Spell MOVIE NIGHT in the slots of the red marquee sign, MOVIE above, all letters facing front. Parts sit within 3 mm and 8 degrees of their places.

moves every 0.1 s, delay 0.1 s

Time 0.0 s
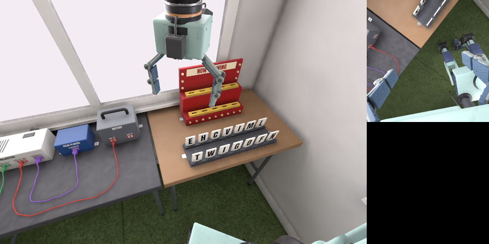C548 R503568333500600500594499467138e539502254

hold
B501499502
B504495508
B509490516
B513485524
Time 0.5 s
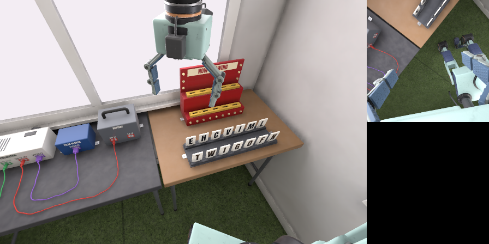C548 R503568333501600500594499466138e539502254

B517480532
B521476538
B525473544
B527471549
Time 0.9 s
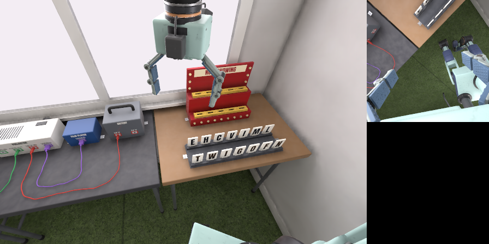C547 R503568333501600500594499466138e538502253

B529469552
B531467555
B531466557
B532465558
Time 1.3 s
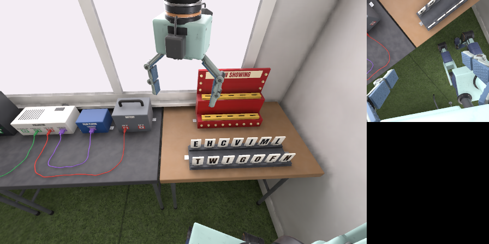C548 R503568333501600500594499466138e537502253

B532466557
B531467556
B529469552
B527471548
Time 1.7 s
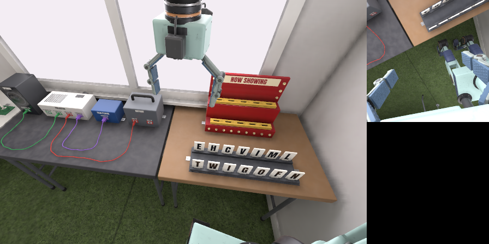C548 R503568333500600500594499467138e537502253

B524474543
B520478538
B516482531
B513486523
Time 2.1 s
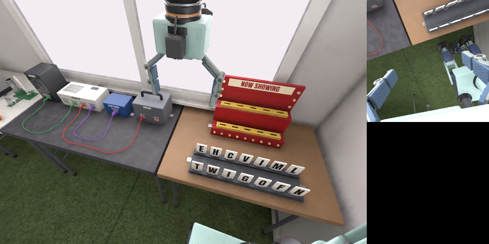C548 R503568333500600500594499467138e538502253

B509490516
B504495508
hold
hold
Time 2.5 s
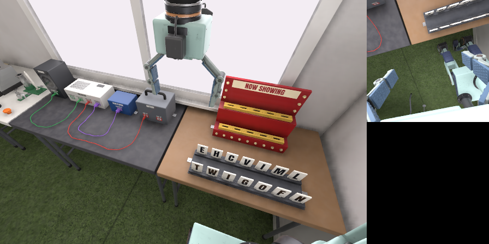C548 R503568333500600500594500467138e539502254

hold
hold
hold
R501501500500499500460
R508506500500496500460
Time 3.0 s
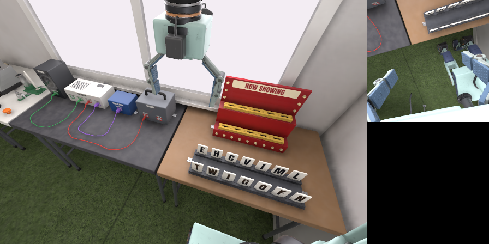C548 R503568333500600500594499467138e539502254

R517511500500492500460
R529518501500489500460
R537525501500487500460
R543529501500486500460
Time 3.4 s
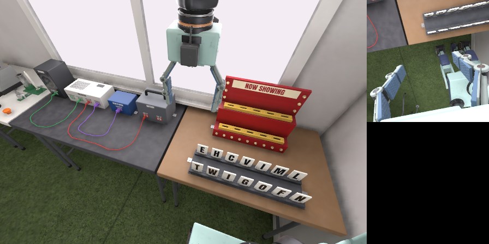C548 R510573333500600499597500477101e541501252

R546530501500484500460
R547530502501484499460
R547531502501484499463
R546530501500483499500
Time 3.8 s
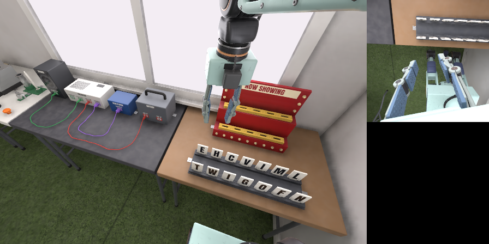C548 R530587333500600500600500500042e543501249

R546530501500482499500
R547530501500481499500
R547530501500481499500
R547531501501481499500
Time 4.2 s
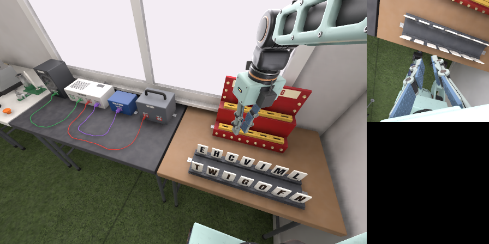C548 R551600334500600499596501527020e544501252

R546532501501481499500
R546531501500481499500
R546532501500481499500
R546532501500482499500
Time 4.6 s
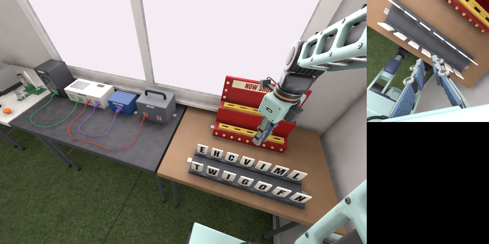C548 R571614334499600499584501554020e545503262

R544532501500482499500
R543534502501482499500
R543535502501483499500e515515535
R542537501500483499500
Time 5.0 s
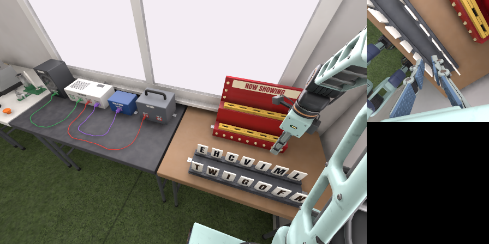C548 R591629334499600499567501574020e550507277

R538539501500484499500
R533540501501485499500
R525538501501486499500
R515531501501488499500
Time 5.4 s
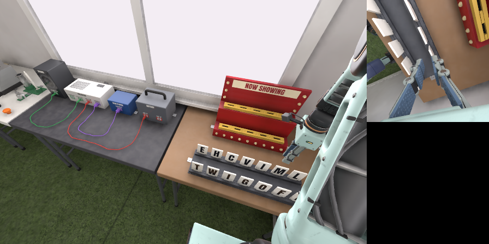C548 R607646334499600499547501588020e561516292

R506521501501490499500
R501511500500494499500
R500503500500498500500
hold
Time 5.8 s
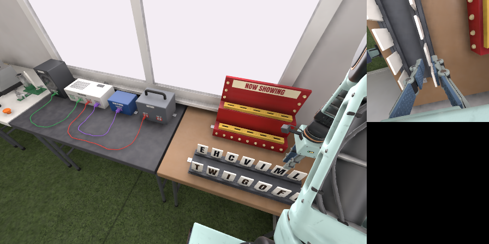C548 R612656334500600500534501594020e568521297

hold
R500506500
R500512500
R501518500
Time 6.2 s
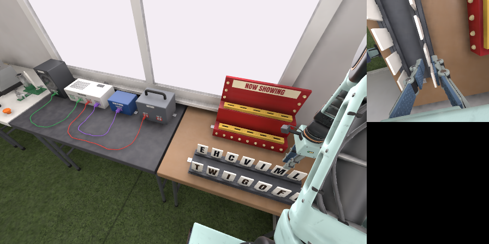C548 R612657335500600500533500594020e568522297

R501520500
R500518500
R499513500
R500506500
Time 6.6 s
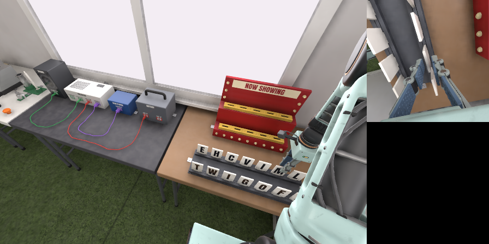C548 R612665335499600500533500594020e572526301

hold
hold
R500500500500500500480
hold
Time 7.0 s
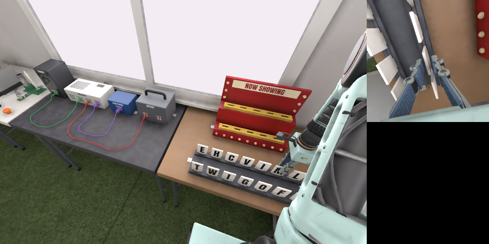C548 R612667335500600500533500594020e572527301

hold
hold
hold
hold
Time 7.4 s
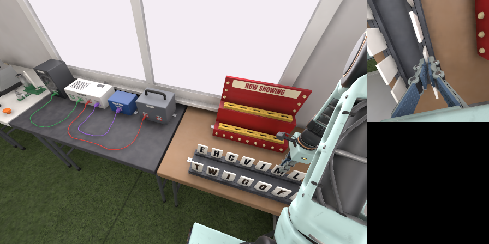C548 R612667335499600500533500594005e572527301

R500498500
R500492500
R500483501e490491495
R499472506
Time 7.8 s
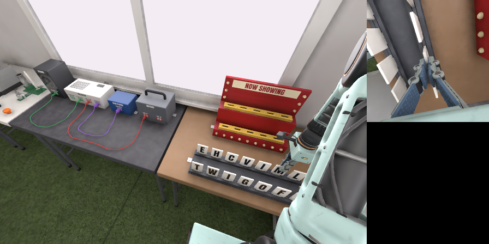C548 R612665335500600500533500594004e572526301

R496464514
R490463525
R483465535
R477469539
